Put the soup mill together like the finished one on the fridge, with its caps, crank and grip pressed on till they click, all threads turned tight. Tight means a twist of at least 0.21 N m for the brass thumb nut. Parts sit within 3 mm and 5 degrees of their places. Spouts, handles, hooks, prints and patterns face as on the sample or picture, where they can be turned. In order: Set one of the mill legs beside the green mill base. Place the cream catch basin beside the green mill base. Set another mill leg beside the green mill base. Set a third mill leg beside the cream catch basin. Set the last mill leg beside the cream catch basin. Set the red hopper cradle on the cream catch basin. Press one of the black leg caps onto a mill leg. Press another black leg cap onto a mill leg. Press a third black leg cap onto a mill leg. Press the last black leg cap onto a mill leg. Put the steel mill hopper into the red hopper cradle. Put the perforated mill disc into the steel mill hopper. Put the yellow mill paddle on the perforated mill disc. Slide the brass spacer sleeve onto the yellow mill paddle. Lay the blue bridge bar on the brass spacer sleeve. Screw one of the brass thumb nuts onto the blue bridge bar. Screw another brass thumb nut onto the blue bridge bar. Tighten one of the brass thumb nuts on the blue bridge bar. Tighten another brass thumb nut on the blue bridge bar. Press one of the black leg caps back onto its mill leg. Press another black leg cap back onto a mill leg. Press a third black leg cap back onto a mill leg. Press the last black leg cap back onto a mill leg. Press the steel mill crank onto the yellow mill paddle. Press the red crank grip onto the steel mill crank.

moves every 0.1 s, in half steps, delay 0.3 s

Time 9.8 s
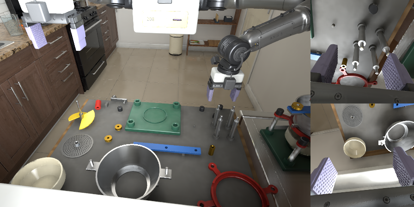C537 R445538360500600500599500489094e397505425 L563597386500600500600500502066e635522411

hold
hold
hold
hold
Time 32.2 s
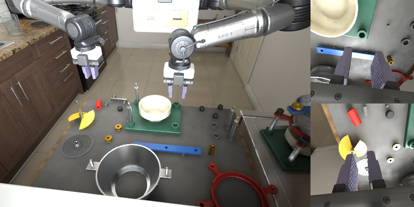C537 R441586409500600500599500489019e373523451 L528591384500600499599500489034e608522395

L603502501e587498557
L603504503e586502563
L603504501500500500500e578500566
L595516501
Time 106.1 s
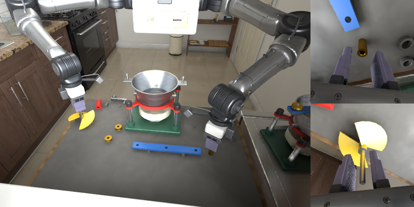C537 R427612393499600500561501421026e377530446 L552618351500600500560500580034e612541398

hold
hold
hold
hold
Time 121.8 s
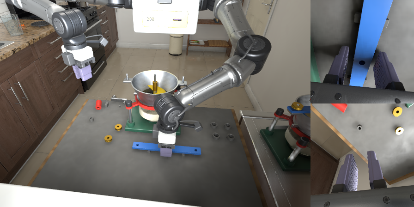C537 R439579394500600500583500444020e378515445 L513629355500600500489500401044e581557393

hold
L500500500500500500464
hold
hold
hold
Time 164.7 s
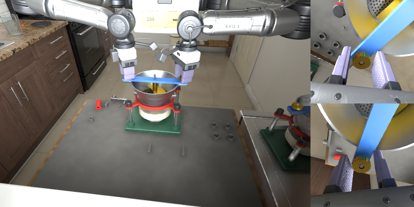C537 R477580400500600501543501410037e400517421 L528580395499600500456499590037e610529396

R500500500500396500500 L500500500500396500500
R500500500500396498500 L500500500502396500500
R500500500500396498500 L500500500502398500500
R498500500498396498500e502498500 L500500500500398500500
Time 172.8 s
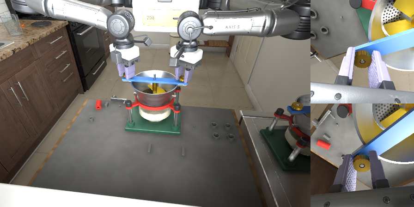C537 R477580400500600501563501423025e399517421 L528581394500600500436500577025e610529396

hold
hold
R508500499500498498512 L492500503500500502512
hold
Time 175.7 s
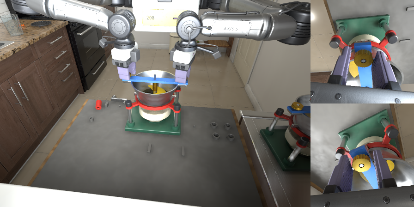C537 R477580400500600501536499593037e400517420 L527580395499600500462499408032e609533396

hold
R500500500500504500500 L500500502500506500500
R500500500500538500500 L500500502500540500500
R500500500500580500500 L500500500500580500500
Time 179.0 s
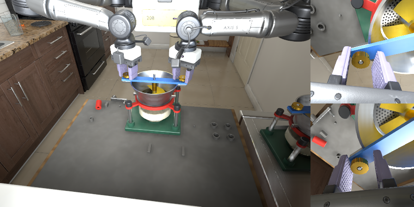C537 R478580400501600501593500463037e400518420 L527581395500600500407500537037e609531395

R502500500500396498500e500498500 L502500500500398500500e500502500
R500500498500396498500 L502500500502398500500
R500500500500396498500 L500500500502396500500
R500500500498400498500e502496500 L500500500500402500500
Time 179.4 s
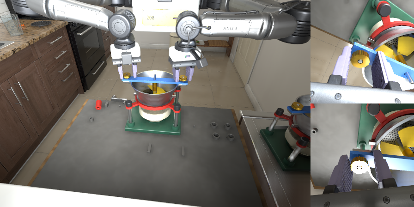C537 R478580400500600501592499540037e400518420 L527580395500600500408500461037e609533396

R500500500498434500500 L500500500500436500500
R502500500500476500500 L500500500500476500500
hold
R500500500500500500463 L500500500500500500463
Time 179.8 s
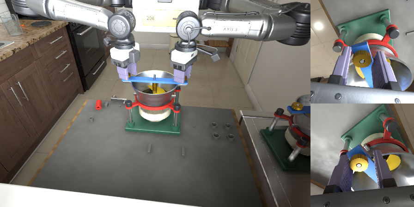C537 R478580400500600501540499591037e400517420 L527580395500600500457500410037e609534396

hold
hold
hold
hold
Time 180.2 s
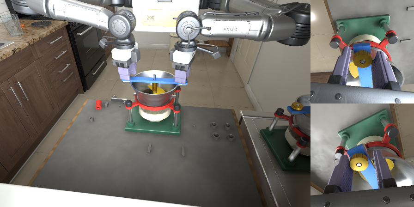C537 R478580400500600501536499593035e400518420 L527581395500600500462500408037e609534396

hold
R500500500500506500500 L500500500500506500500
R500500500500540500500 L500500500500540500500
R500500500500580500500 L498500500500580500500
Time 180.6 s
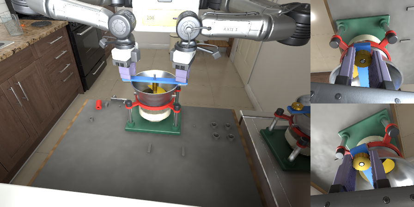C537 R478580400500600501536499593026e400518420 L527580395500600500462500408025e609534396

R500500500500600502500 L498500500500598500500e500490498
R502500500502604502500 L498500502500602500500
R504500500500604500500e506496497 L498500502500604500500
R504500502500604500500 L496500502500604500500
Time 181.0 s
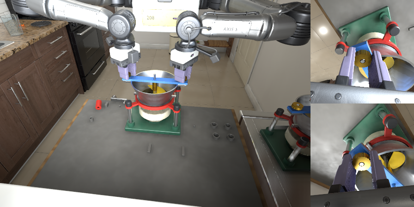C537 R477580400500600501577499564026e400518420 L527580395500600500422500437025e609533396

R506500501500604500500 L494500501500604502500
R508500499500604500500 L492500503500604502500e494488497
R510500499500604500500 L490500503500604502500
R512500499500604500500e509496493 L488500503500606502500
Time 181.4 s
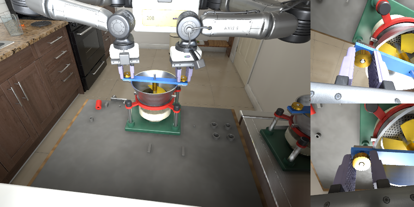C537 R477581400500600501600500490026e399518421 L528581395500600500401500510025e610532396

R512500499500604498500e508496495 L488500503500604502500
R512498499498600498500e508500495 L488500503500600504500
R514498498498564498500e506500495 L486500504500566504500
R514498498500524496500 L486500504500526504500
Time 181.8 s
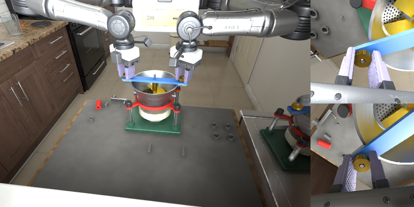C537 R476581400499600502563502422025e399518421 L528581395501600500436501577025e609529396

R514498498
hold
R516498498500498496512 L486500504500502504512
hold
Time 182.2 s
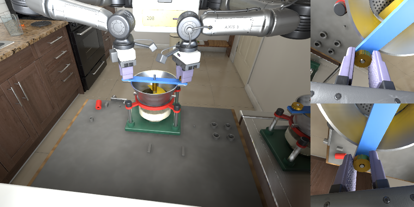C537 R476581400499600501538502407025e400518421 L528581395501600500461500592025e609529395

hold
hold
hold
R500500500
R498500500500494500500 L500500500500494500500
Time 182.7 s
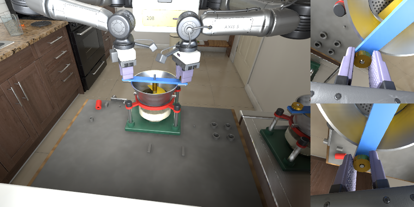C537 R478580400499600501538501408031e401518420 L527581395500600500462500592035e608529395

R500500500500460500500 L500500500500460500500
R500500500500420498500 L500500500500420500500
R500500500500400498500 L502500500500400500500
R498500500500396498500e502496500 L500500502500396500500
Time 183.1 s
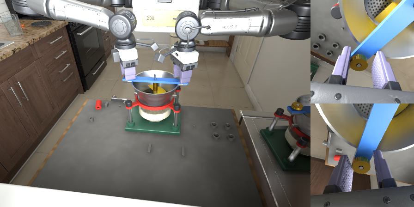C537 R478580400500600501544501410037e401518420 L527581395500600500457500590037e608530395

R500502500500396500500 L500502502502398500500
R500502500500396500500 L500502500502398500500
R500502502500396498500 L500502502500396500500
R500500500500396498500e498496502 L498500502500396500500e498500500
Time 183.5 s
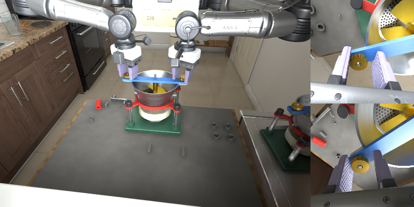C537 R478580400500600501593500463037e400518420 L527580395500600500407500537037e609531395

R500500500500396498500 L498500500500398500500
R502498498498396498500 L498500498500398500500
R500498500498396498500 L498500500500398502500
R500500500500400500500e504496498 L498500500500400502500
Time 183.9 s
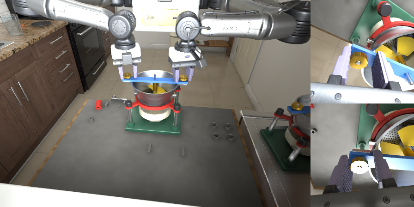C537 R478581400500600501592499540037e400518420 L527581395500600500408500461037e609532395

R500500500500434500500 L500500500500434500500
hold
R500500500500496500500
R500500500500500500463 L498500500500500500463
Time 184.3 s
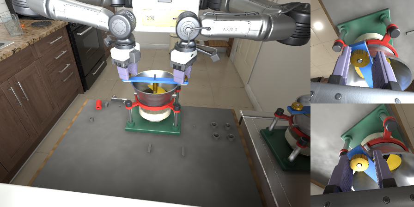C537 R478580400500600501541499591037e401518420 L527581395499600500458500409037e609534396

hold
hold
hold
hold
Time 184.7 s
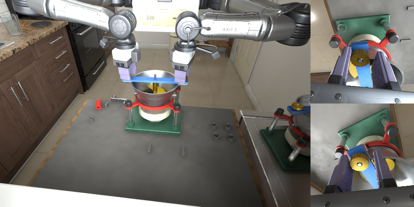C537 R478580400500600501536499593037e400518420 L527581395500600500462500408036e609534395

hold
R500500502500506500500 L500498500500506500500
R500500500500540500500 L500500500500540500500
R500500500500580500500 L500500500500578500500
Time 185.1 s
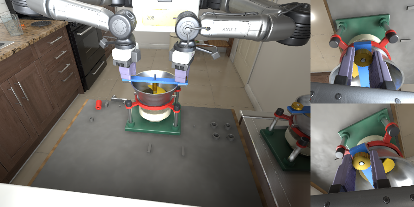C537 R478580400500600501536499593027e400518420 L527581395500600500462500408026e609534395

R500500500500600502500e500496500 L500500500500598500500
R502500500502604502500 L498500502500604500500e500488498
R504500500500604500500 L498500502500604500500
R506500501500604500500 L496500500500604500500
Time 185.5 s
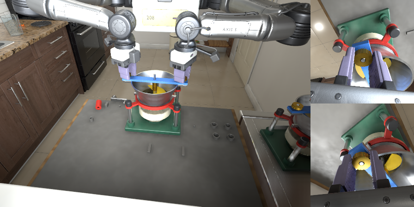C537 R478580400500600501570499572027e400518420 L527581395500600500429500429026e609533396

R508500501500606500500 L494500501500606502500
R510500499500606500500e506500495 L490500501500606502500
R512500499500604500500e506496495 L488500501500606502500
R514500498498604498500e508500495 L486500502500606504500e492494497
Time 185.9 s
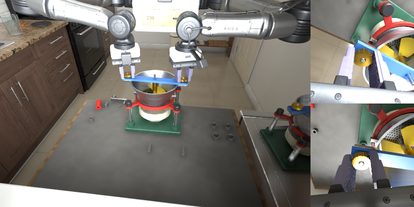C537 R477581400500600501600500501027e400518420 L528581395501600500400501500026e610531396

R516500498498606498500e507502493 L484500502500606504500e493492495
R516500498498600498500e506502495 L484500502500600504500e490492497
R516500498500564496500e506502495 L484500504500566504500
R516500498499524494500 L485498506500526504500
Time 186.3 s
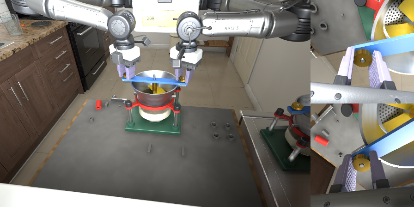C537 R477581400498600501571502429025e400518420 L528581395501600500429501570025e609530395

hold
hold
R516500498500498496512 L484500504501502506512
hold
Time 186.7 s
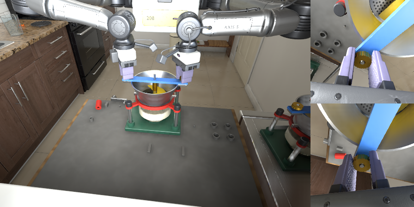C537 R476581400498600502538502407025e400518420 L528581395502600500461501592025e609529395

hold
L484498504500500504500
hold
hold
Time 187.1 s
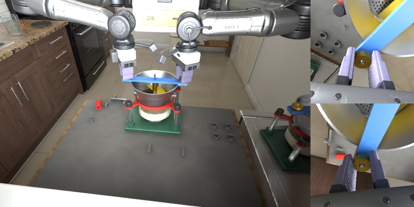C537 R478581400499600501538501408034e401518420 L527581395501600500462500592025e608529395

R500500500500494498500 L502502502500496502500
R502500502500460498500 L502500502500460500500
R500500500500420500500 L500500500500420500500
R498500500498400500500 L498500500500402500500
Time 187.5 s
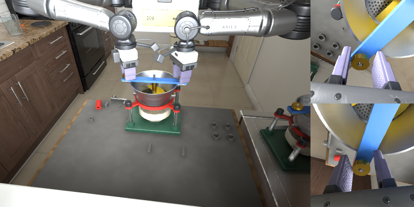C537 R478581400500600501540501408037e401518420 L527581395500600500460500592037e608529395

R500500500500396498500e502494500 L500500500500398500500
R500500498500396498500 L500500500500396500500
R502500496498396498500 L502500498502396500500
R504500498498396498500 L502500500502396500500e500500500
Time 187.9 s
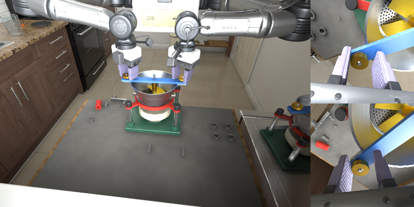C537 R478581401500600501589501454037e401518420 L526581395500600500412500547037e608531395

R504500498500394498500 L500500500500396500500
R504498498500394498500e504496498 L498498500500398500500
R506498499500396498500 L498498500500398500500
R504500500500396498500 L498500498500396500500
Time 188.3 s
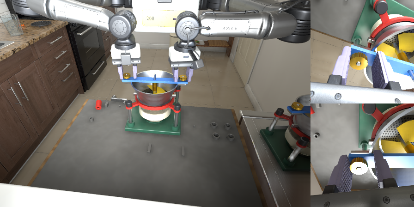C537 R478581400500600501595500531038e400519420 L527581395500600500405500470037e609532395

R502502500500400498500 L500500500500402500500
R500500502500436498500 L500500502500436500500
R500500500500476500500 L500500500
R500500500500496500500 L500500500500496500500
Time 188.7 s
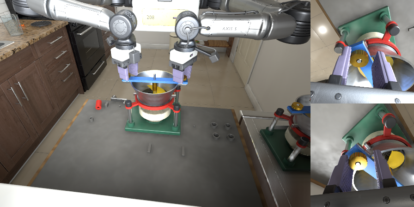C537 R478581400500600501546499589037e401518420 L527580395500600500452500412037e608533395

R500500500500500500463 L500500500500500500463
hold
hold
hold
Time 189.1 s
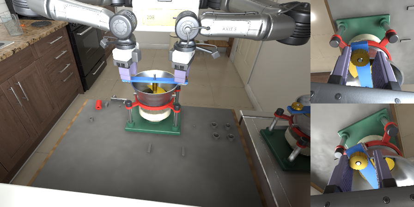C537 R478580400500600501536499593037e401519420 L527580395500600500462500408037e608533395

hold
hold
hold
hold
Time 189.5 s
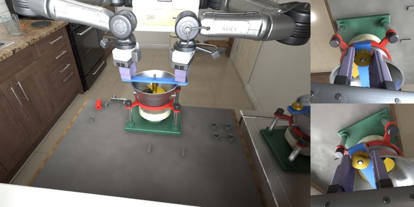C537 R478580400500600501536499593027e401519420 L527581395500600500462500408026e608533395

R500502500500504500500e502494500 L500500500500506500500
R500502500500540500500e502494500 L500500500500540500500
R502502500500580500500 L500500500500578500500
R502502502500600500500 L500500500500598502500
R504502502500604500500 L498500500500604502500
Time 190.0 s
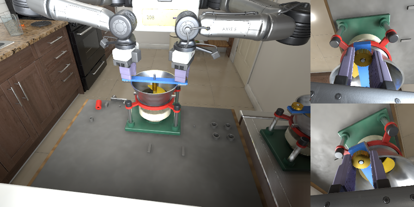C537 R478580400500600501541499591027e401518420 L527581395500600500456500410026e608533395

R504502502500606500500e506498497 L496500502500604502500
R506502501500606500500 L494500503500604502500
R510502503502606500500 L492500503500604502500e496488496
R515502504500604498500 L492500503500606502500
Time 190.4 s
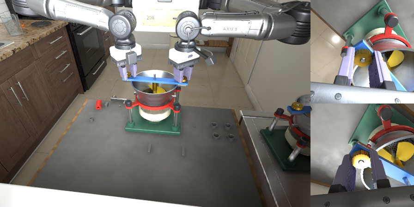C537 R478581400500600501592500540027e400518420 L527581395500600500408500462026e609532396

R517500504500606496500e509498495 L488500501500606502500
R519500504500606496500 L486500504500606504500
R520502502500606496500 L483500506501606506500
R524502501498600496500 L481500506501602506500
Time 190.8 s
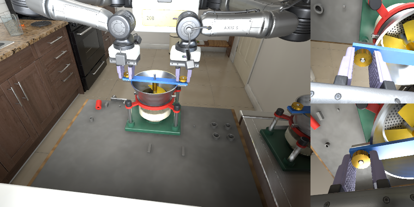C537 R476581400498600501593502463027e400518420 L528581395501600500407501538026e609530396

R522500498498566496500 L480500504501568506500
hold
R520500498499504494500 L483500506501506506500
hold
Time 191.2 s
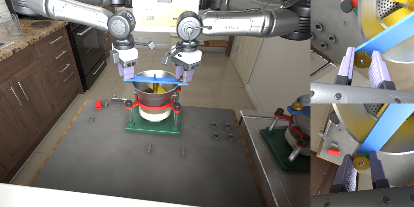C537 R476581400497600501543502410025e400518420 L529581394502600500456501590025e609530395

hold
R520500498499500494512 L484500504501500506512
hold
hold
hold
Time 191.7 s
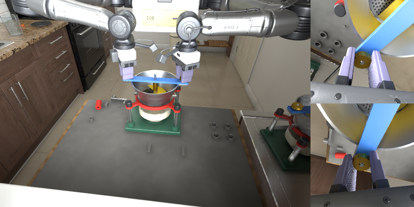C537 R476581400497600501538502407025e400518420 L528581395502600500461501592025e609530395

L498500500
hold
R498500502500486498500 L500500500500488500500
R500500502500446498500 L500500500500448500500e502496500
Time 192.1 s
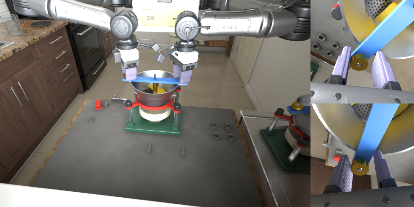C537 R479581400500600501538501408037e401519419 L526581395500600500461500592037e608530395

R500500500500412498500 L500500500500412500500
R500500500500398500500e500492500 L500500500502398500500
R498502500500396500500 L500500500502398500500
R500500500500396498500 L500500500500398500500
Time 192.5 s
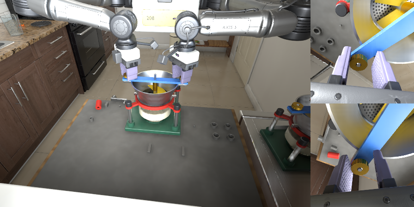C537 R479581400501600501569500428037e401519420 L526581395500600500431500573037e608530395

R502500498500396498500 L500502502500396500500
R502500498498396498500e502496498 L498502502500396500500e498502498
R504500498498396498500 L496500502500398500500
R504500500500394498500 L496500502500398502500
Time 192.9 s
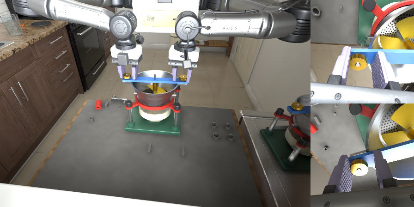C537 R478581400500600501600500498038e401519420 L527581395500600500400500503038e609532395

R506500499500394498500e504500498 L496500502500398502500
R504500500500396498500 L496500500500396502500
R502500500500410498500 L498500498500410500500
R502500502500448498500 L500500500502448500500
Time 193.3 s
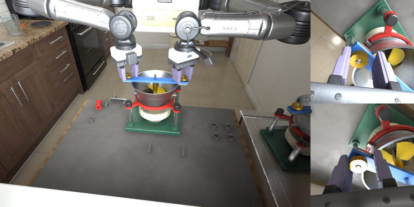C537 R478581400500600501572500570037e401518419 L527581395500600500427500432037e608533395

L500500500
R500500500500498500500
R500500500500500500463 L500500500500500500463
hold
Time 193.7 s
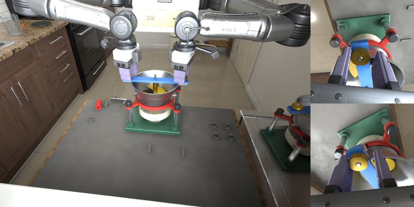C537 R479581400500600501536499593037e401519420 L526581395500600500462500408037e608534395

hold
hold
hold
hold
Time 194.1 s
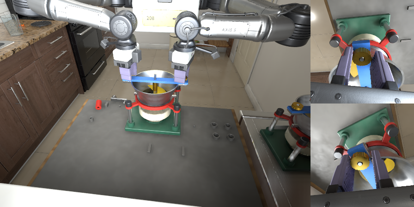C537 R479581400500600501536499593027e401519420 L526581395500600500462500407027e608534395

R500500500500512500500 L500500500500514500500
R500500500500548500500e502494500 L500500500498550500500e502490500
R502500500500582500500 L500500500498582500500
R502500500500596500500 L500500500498594500500
R504500500502598500500 L498500500500596502500
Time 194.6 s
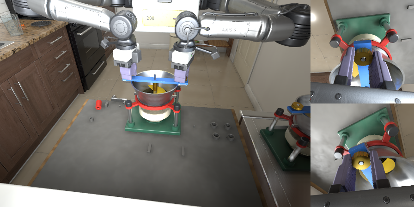C537 R479581400500600501544499590026e401518420 L526581395500600500453500412026e608534395

R504500504502598500500e506498497 L496500500500596502500
R506500503502598500500 L494502501500596502500
R510500503500598500500 L490502501500598502500e496490496
R512502501500598498500 L488502503500598502500
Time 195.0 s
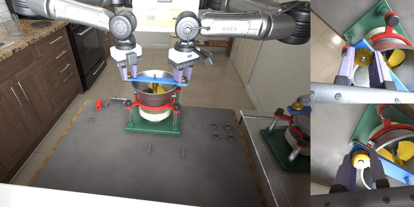C537 R478581400500600501592500539025e401518420 L527581395500600500407500462026e609532395

R516502500500598496500 L484502504500598504500
R518500500498588496500 L483502506501588506500
R522500500498550496500e515498490 L479502506501552506500
hold
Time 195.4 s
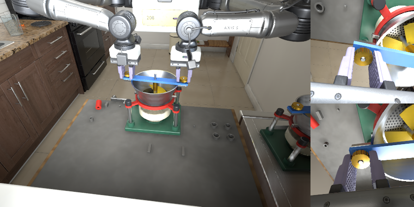C537 R477581400498600502594502467025e400519420 L529581394502600500405502532027e609530396

hold
hold
R526500497499524494500 L475500507503528508500
R524500497497544494500 L479500508503546506500
